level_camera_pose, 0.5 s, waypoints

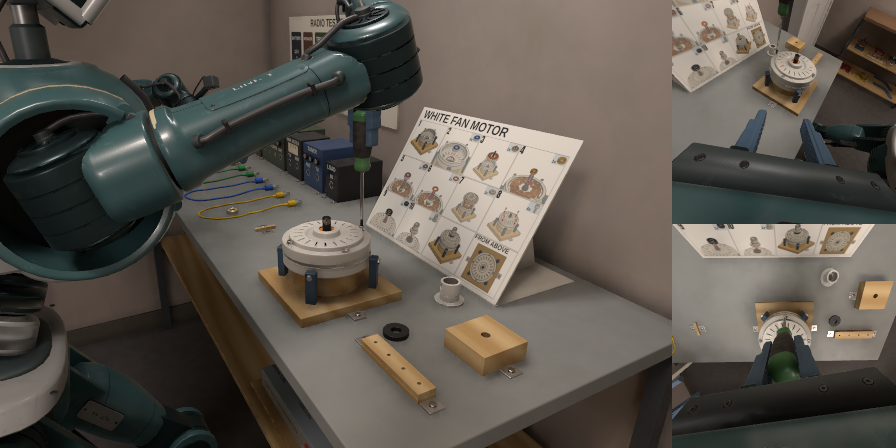R 46 170 836, 0 100 1, 65 0 -76, 29. L -207 242 977, 65 55 -52, -62 -1 -78, 48. Base. Camera 436, 0 36 93, 100 0 0
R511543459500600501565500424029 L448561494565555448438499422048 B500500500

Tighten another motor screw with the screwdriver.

R511543458500600500456501410001
